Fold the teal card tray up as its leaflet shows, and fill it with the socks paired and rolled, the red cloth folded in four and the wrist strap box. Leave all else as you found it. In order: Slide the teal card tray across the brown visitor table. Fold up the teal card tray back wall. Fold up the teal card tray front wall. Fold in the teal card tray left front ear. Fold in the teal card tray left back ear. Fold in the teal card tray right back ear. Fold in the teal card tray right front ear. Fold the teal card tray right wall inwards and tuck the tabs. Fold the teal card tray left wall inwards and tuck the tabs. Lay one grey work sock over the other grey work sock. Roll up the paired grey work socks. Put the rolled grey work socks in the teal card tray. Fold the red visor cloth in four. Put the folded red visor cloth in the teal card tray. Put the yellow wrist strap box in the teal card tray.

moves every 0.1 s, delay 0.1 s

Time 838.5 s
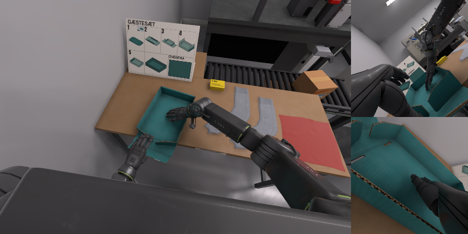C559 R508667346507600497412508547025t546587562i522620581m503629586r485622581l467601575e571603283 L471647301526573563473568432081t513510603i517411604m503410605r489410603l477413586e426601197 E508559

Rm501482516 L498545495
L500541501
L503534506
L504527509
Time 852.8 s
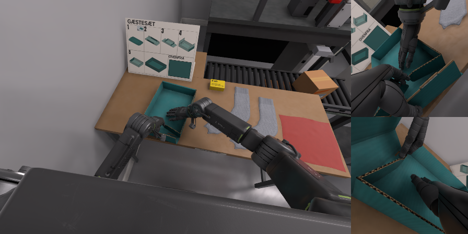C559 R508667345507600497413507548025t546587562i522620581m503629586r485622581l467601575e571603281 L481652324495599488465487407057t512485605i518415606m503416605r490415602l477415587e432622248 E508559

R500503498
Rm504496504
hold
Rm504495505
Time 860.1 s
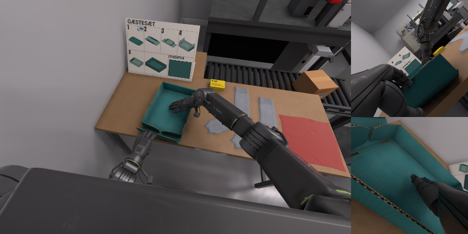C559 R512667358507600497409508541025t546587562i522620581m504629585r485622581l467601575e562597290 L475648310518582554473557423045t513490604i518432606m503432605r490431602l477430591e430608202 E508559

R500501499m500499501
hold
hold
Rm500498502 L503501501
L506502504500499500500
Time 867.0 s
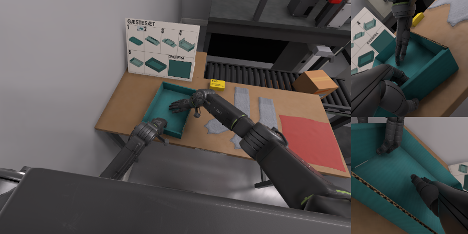C559 R512667358506600498409507541025t546587562i522620581m504629586r485622581l467601575e562597289 L484662330502600505468505405021t513472603i518438605m503438605r490438602l477439591e431622245 E508559

L500498497t502484494i500512497
Rm499496504 L500498497t502482493i500513497m500507498l500501500
Lt502481493i500514497m500507498r500502500
hold
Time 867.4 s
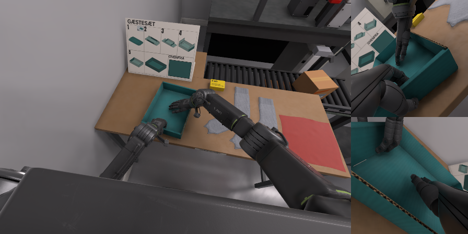C559 R512667358506600498409507541025t546587562i522620581m504629585r485622581l467601575e562597289 L484662330502600505468506405020t513471603i518439605m503438605r490439602l477440591e431622244 E508559

Lt502479491i499515496m500508497l500501500
Lt502478490i499517495m500509497r500503500
Lt503477489m501510497l500502500
Rm498496505
Lt503475488i499518495r500504499
hold
Lt503473487i499520494m500511497r500505499l500501500
Rm498496504 Lt504472486
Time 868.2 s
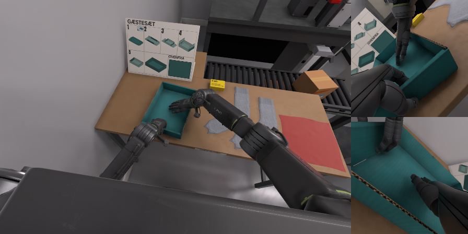C559 R512667358506600498409507541025t546587562i522620581m504629586r485622581l467601575e562597289 L484661329502600505468506405018t513470603i518440605m504439605r489439602l477442591e431622244 E508559

Lt504471484i499521493m500512496
hold
Rm497496504 Lt504469483i500522493r501505499l500501500
hold
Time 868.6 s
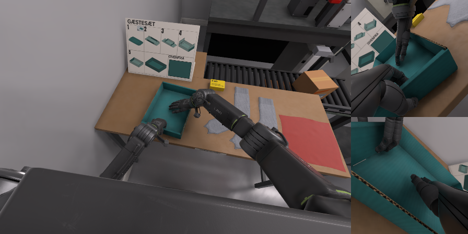C559 R512667358506600498409507541025t546587562i522620581m504629585r485622581l467601575e562597289 L484661329502600505468506405018t513470603i517440605m503439605r489440602l477442591e431622244 E508559

Lt505468481i500523492m500513495l500502500
Lt505467480
L500499499
hold
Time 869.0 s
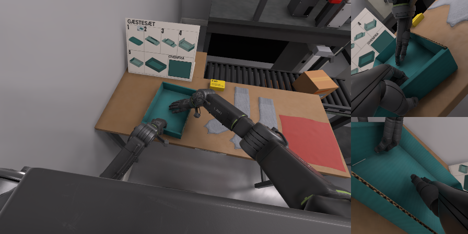C559 R512667358506600498409507541025t546587562i522620581m504629585r485622581l467601575e562597289 L484661329502600505468506405017t513470603i519441605m503440605r490440602l477443591e431622244 E508559

hold
Lr500504499l500502500
hold
Rm500495505 Lt504470482i498521492m501511497r500504499l500502500
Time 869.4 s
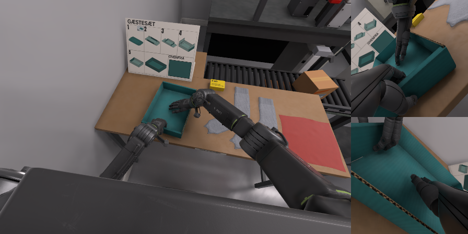C559 R512667358506600498409507541025t546587562i522620581m502629585r485622581l467601575e562597289 L484661329502600505468506405010t513467602i519444605m503443604r490443602l477444591e431622244 E508559

hold
Rm501495506 Ll500503500
Lt504473484i500519493m500509497r500503500l500504499
Rm503495506
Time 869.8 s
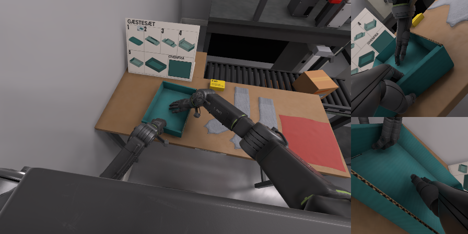C559 R512667358506600498409507542025t546587562i522620581m500630585r485622581l467601575e562597289 L484661329502600505468506405003t513463601i516447604m504446604r490445601l477445592e431622244 E508559

hold
Rm504495506 Li499519492r500504499
Rm504494506 L499498498
Rm505494506 L499497497501499500500
Rm505495505 L499497496502499500500
Rm504494506 L499496495
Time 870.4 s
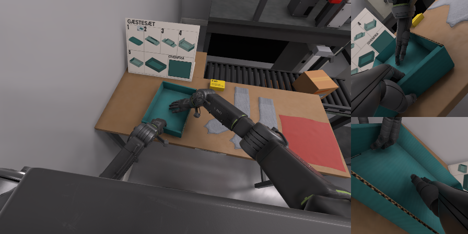C559 R512667358506600498409506542025t546587562i522620581m502629585r485622581l467601575e562597289 L484661329502600505468506405003t513463602i518448605m503447604r490446601l477446591e431622244 E508559

L499496496502500500500
Rm502494507 L499497496502500499500
hold
hold
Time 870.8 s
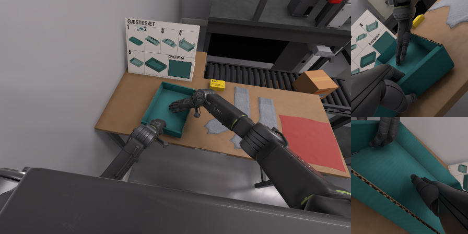C559 R512667358506600498409506542025t546587562i522620581m506629585r485622581l467601575e562597289 L483661328502600507468507405003t513463602i518448605m503447604r490446601l477446591e430622242 E508559

Rm499494507
Rm499493507
Rm498493507
Rm498493507
Rm497493507
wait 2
Rm497493508 L500500500499499501500t503474484m501509496r500505498l501503500
Rm497492508 L500501500498499501500
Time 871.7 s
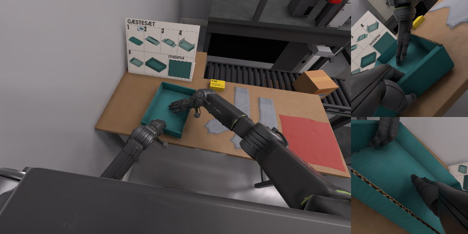C559 R512667358506600498409506541025t546587562i522620581m505629585r485622581l467601575e562597289 L483661328503600508468508406003t513463602i518447605m503447604r490446602l477446591e430622242 E508559

Rm497492508 L500503500496500502500
Rm497492508 L500504501496500502500
L500504501495500502500
Rm497493507 L501504501
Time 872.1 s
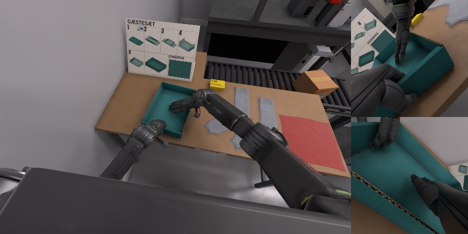C559 R512667358506600498409506541025t546587562i522620581m504629586r485622581l467601575e562597289 L483662328502600504468505405003t513463602i518448605m504447604r489446601l478446592e431622243 E508559

L501503500496499501500
L501504500
L500504500498500501500
hold
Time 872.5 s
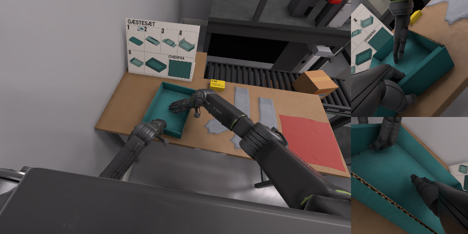C559 R512667358506600498409507541025t546587562i522620581m503628586r485622581l467601575e562597289 L483662329501600501468501405003t513463602i518448605m504447604r489447601l478447592e431622246 E508559

Rm499494506
L500503499
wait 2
Rm499494506 L501503500t502479489i499514494m500506498r501503499
L501503501t501493497i499505498m500502499r500501500l500501500
Lt500501500i500499500m500499500r500499500l500499500
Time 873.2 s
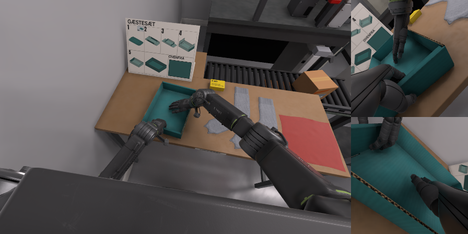C559 R512667358506600498409507541025t546587562i522620581m503628586r485622581l467601575e562597290 L483662329500600500468500405004t513464602i519448605m504447604r490447601l478447592e431622246 E508559

Rm500495506 L501503502t500501500i500498500l500498500
L502502502m500498500r500498500
L502501502
Rm500494506 Lt500498499
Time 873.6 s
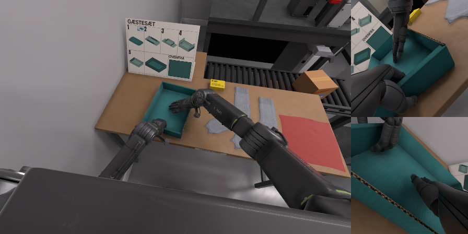C559 R512667358506600498409507541025t546587562i522620581m503629586r485622581l467601575e562597289 L484663329500600500468500405009t513467603i518446605m504446604r489445601l478445592e432622246 E508559

Rm500493507 Lm500501500r500502500
L500499500i500501500m500502500r500503500
Rm501495505 Lt501497499i500502500m500504500r500503500
Lm500503500
Rm501496504 Lt501496498
Lt500498498i500498500m500499499r500498500l500497500
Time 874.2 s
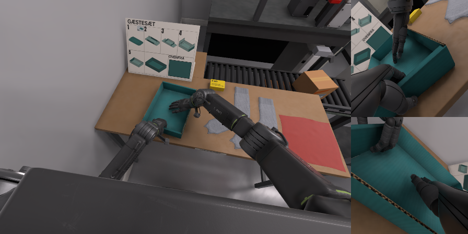C559 R512667358506600498409506542025t546587562i522620581m503628586r485622581l467601575e562597289 L484663329500600500468500405008t513468603i518447605m504448604r489447601l478445592e432622247 E508559

Lt500510500i500492500m500491500r500493500l500491500
L500498500t500515502i500491501m500488501r500490501l499491500
L501495500t500517502i499493501m500491502
Rm501495505 L501492499t500509502m500497501
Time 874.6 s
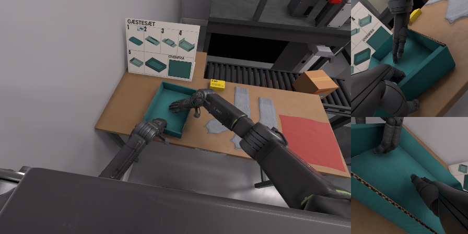C559 R512667358506600498409507542025t546587562i522620581m503629586r485622581l467601575e562597289 L484663329500600500468500405026t513478603i518440605m504439605r489440602l478437592e432622247 E508559

L500487499502500499500
L500482498503500499500i500499500
L500478498505500498500
Rm501495505 L500476498506500498500
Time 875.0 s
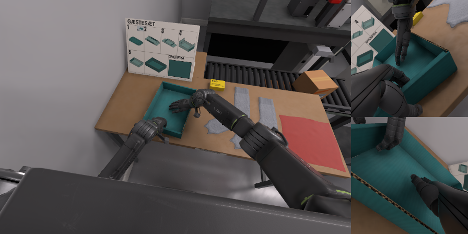C559 R512667358506600498409507542025t546587562i522620581m503629586r485622581l467601575e562597289 L484659329501600502468502405034t513484605i518438606m504437605r489437602l477436592e432622246 E508559

L499475498508500498500
Rm502496505 L499476497510500497500
Rm502495505 L497480494514499495500
Rm502495505 L496486491518499494500
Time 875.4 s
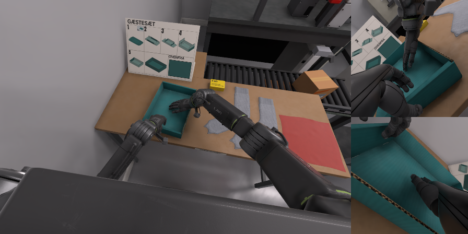C559 R512667358506600498409507542025t546587562i522620581m504629585r485622581l467601575e562597289 L484652329503599510468510406034t513484605i518437606m504437605r489437602l477436592e430622244 E508559

L495492489521500493500
L495497489522500493500
L496502489523500493500
L496507490523500493500
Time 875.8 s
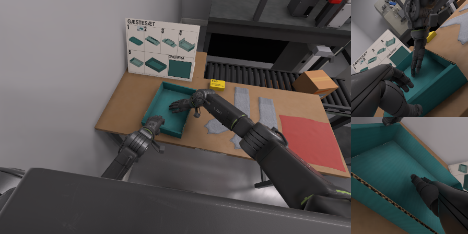C559 R512667358506600498409507542025t546587562i522620581m504629586r485622581l467601575e562597289 L482649327510595530470532410034t513484605i518437606m504437605r489437602l477436592e427620234 E508559

L497510491520500494500
L498511492515501495500
Rm501495506
L500505497505500498500
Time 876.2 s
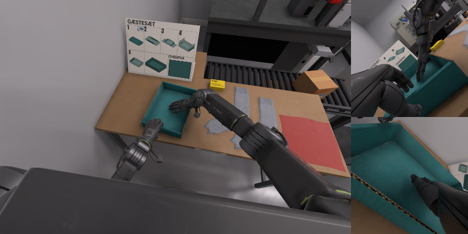C559 R512667358506600498409507542025t546587562i522620581m504628586r485622581l467601575e562597289 L482651326516586548473551418034t513484605i518437606m504437605r489437602l477436592e430618222 E508559

hold
Rm501495505
hold
Rm501496504 L500499499
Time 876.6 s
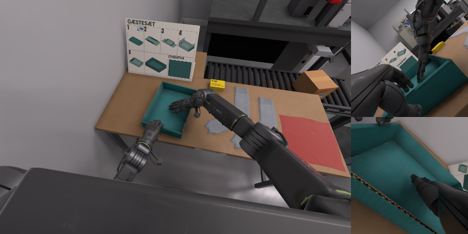C559 R512667358506600498409507542025t546587562i522620581m504629586r485622581l467601575e562597289 L482652326517585550473553420034t513484605i518437606m504437605r489437602l477436592e432618220 E508559

hold
L500500499
L500501499
L500503499
L500504499
L500504499
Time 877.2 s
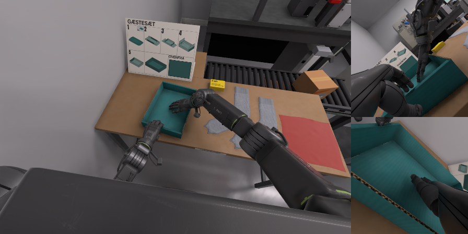C559 R512667358506600498409507542025t546587562i522620581m504629586r485622581l467601575e562597289 L482653325517585551473553420034t513484605i518437606m504437605r489437602l477436592e432617220 E508559

L500505499
Rm500496504 L500505500
L500506500
L500506500
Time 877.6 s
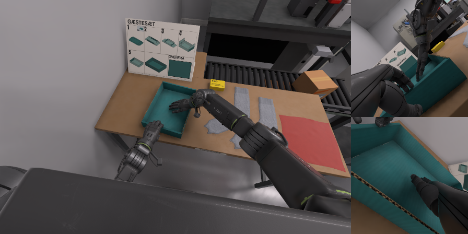C559 R512667358506600498409507542025t546587562i522620581m503629586r485622581l467601575e562597289 L482653326517584551474554420035t513484605i518437606m504436605r489437602l477436592e432618220 E508559

L500506500
Lm499502501
Rm501496505 Li500502500m499503501
hold
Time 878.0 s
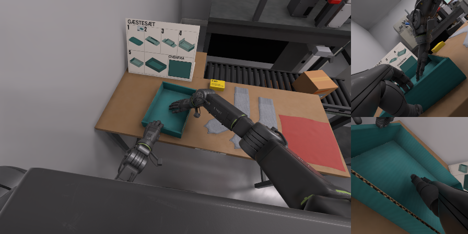C559 R512667359507600498409507542025t546587562i522620581m503629585r485622581l467601575e562597290 L482654326517584552474554420036t513484605i518436606m503435605r489437602l477436592e433618220 E508559

Li500503499m500504501
hold
Rm502496504 Li500503499
L500505500i500503500m500505501
R500499499 L500504500i500503500
R500497499 L500502500
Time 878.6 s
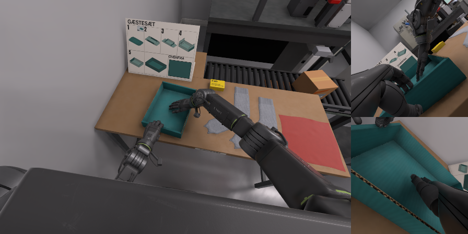C559 R512667359507600498409507542025t546587562i522620581m504629585r485622581l467601575e562597290 L482654326517584552474555420035t513484605i518437605m503436605r489437602l477436592e433618220 E508559

R500494500 L500500500i500503500m500505501
R500491500m501496504 L500497500
R500487500m501497503 L500493500m500505500
R500483500m500500501 L499489499
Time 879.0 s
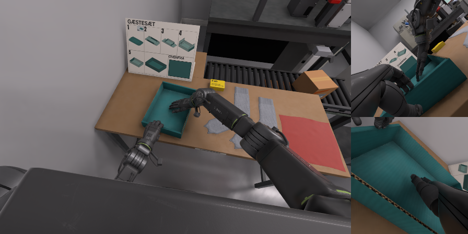C559 R512666358507600498409507542024t546587562i522620581m505626588r485622581l467601575e563597290 L482653326517584551474554420033t513484605i518438605m503438606r489437602l477436592e433618220 E508559

R500477499m499503497 L498483498i500499500
R500470499m499503496 L497477496i500498500m500498499e485497502
R500465498m499501498 L495473494m500497500
R502463497m500499500 L492471493499500501500m500496500
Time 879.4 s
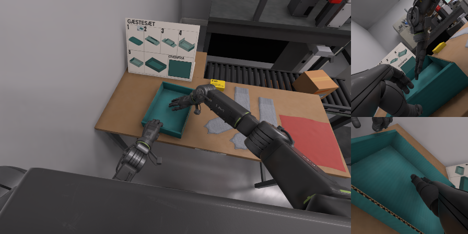C559 R512660358507600497409508542024t546587562i522620581m504627589r485622581l467601575e566596289 L481649325517585551474553420031t513484605i518439605m503441605r489437602l477436592e430617220 E508559

R507462492m500503496 L486470491497500501500
R513460487 L480470488495500502500
R519460481 L476470486493500502500
R523461478 L475471485493500503500
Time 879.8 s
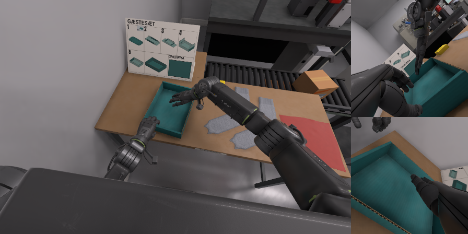C559 R513649357507600498409508542023t546587562i522620581m504626590r485622581l467601575e573593289 L477640323516586548473551418034t513484605i518438605m503437606r489437602l477436592e423615220 E508559

R522468479m500499500 L477475486493500502500
R518475482 L482480489495500502500
R512484488 L489487493
Rm500505494 L494493496498500501500
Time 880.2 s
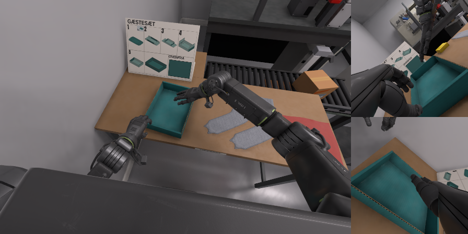C559 R519638351507600498409507542023t546587562i522620581m504624591r485622581l467601575e584592286 L470632319514590542472544415034t513484605i518438605m503437606r489437602l477436592e413610221 E508559

hold
hold
hold
hold
